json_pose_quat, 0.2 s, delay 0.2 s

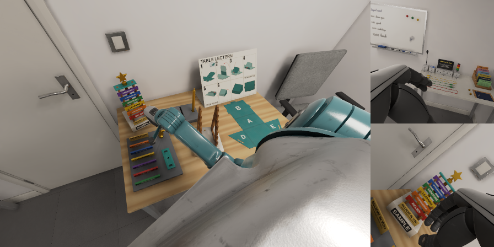R 500 -223 977, 31 -14 -94, 95 3 31, 17, tips 15 31 125, 21 63 126, 4 63 126. L 381 484 1344, 75 14 -64, 15 -99 -4, 96, tips 15 12 123, 21 -106 124, 4 -106 125. Base. Head -42 51. Camera 90 -51 1479, 47 -42 -77, -67 -75 0
{"right": {"position": [0.500, -0.223, 0.977], "rotation": [0.161, 0.694, 0.699, 0.062], "gripper": 0.017, "thumb": [0.015, 0.031, 0.125], "index": [0.021, 0.063, 0.126], "middle": [0.004, 0.063, 0.126]}, "left": {"position": [0.381, 0.484, 1.344], "rotation": [0.051, -0.905, -0.061, -0.419], "gripper": 0.096, "thumb": [0.015, 0.012, 0.123], "index": [0.021, -0.106, 0.124], "middle": [0.004, -0.106, 0.125]}, "base": [0.000, 0.000, 0.000], "head": [-0.729, 0.887]}

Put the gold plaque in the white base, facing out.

{"right": {"position": [0.553, -0.179, 0.916], "rotation": [0.068, 0.783, 0.617, 0.036], "gripper": 0.016, "index": [0.021, 0.062, 0.125]}}
